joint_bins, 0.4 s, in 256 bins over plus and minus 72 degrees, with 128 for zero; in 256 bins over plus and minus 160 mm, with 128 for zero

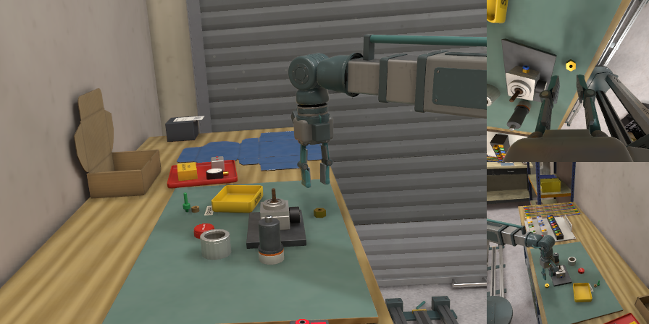R joints 39 93 52 53 0 -93 -150, 488 -357 101, 0 0 -100, -94 -35 0, 30. Torso joints 668. Camera 557 742 447, 7 -96 -26, -100 -5 -8

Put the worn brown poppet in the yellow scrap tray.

121 135 135 135 128 121 128 65 128
